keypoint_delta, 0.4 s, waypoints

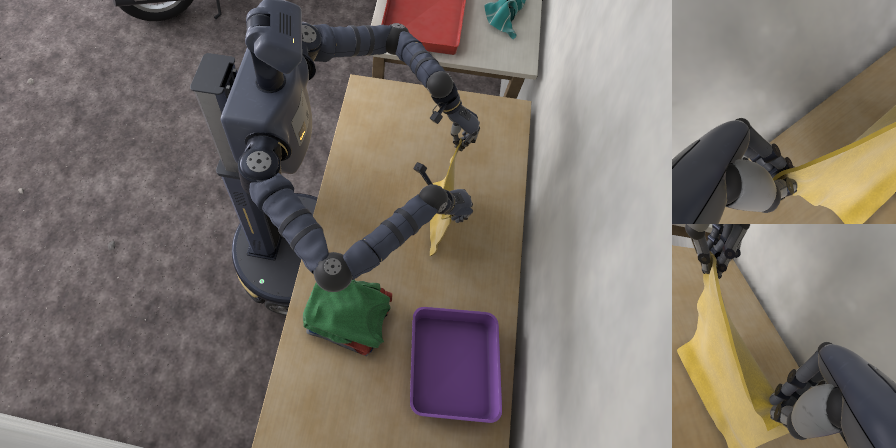R 295 1356 726, -5 99 9, 92 1 39, 0, tips 14 38 125, 21 50 125, 3 52 126, -13 47 122, -27 49 110. L 348 1354 949, -5 99 -11, -94 -1 34, 0, tips 14 -40 124, 21 -53 126, 4 -50 125, -13 -46 122, -28 -49 110. Base. Camera 2382, -2 89 45, 100 2 0

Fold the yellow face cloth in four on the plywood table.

R501501501502500498502500498t506536481i498479490m501488494r500501500l500501500 L501500500503501500503501500t505464481i498523490m501509495l500500500 B500500500
